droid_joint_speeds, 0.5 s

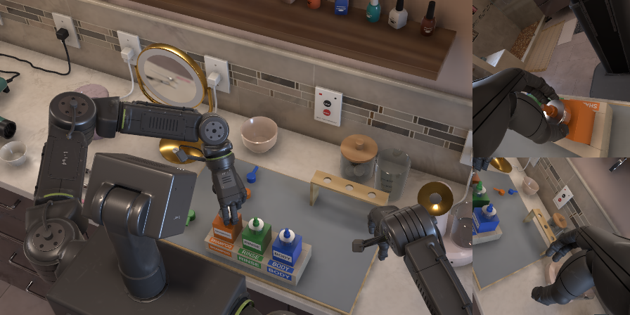R joints 141 90 -124 136 91 -66 18, 393 -271 1134, 0 1 -100, 87 50 1, 46, tips 12 10 104, 20 68 105, 5 69 106, -8 34 55, -18 33 50. L joints 95 37 -110 98 131 -67 -87, 423 82 990, -1 1 -100, 68 73 0, 31, tips 13 -17 105, 21 -61 105, 5 -61 105, -9 -35 47, -18 -35 42. Torso joints 777. Base. Camera -331 -415 2192, 57 34 -75, 46 -89 -6

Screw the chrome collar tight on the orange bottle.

[0.00, 0.00, 0.00, 0.00, 0.00, 0.00, 0.00, 0.43, 0.000, 0.000, 0.000, 0.000, 0.000, 0.000, 0.000, 0.000, 0.000, 0.000, 0.000, 0.000, 0.000, 0.000, 0.000, 0.46, 0.26, -0.58, 0.65, -0.76, 1.22, 1.98, 0.44, -0.001, 0.014, 0.000, 0.000, -0.015, 0.000, 0.000, -0.014, 0.000, 0.000, 0.001, 0.010, -0.001, 0.004, 0.008, 0.000, 0.000, 0.000, 0.000]
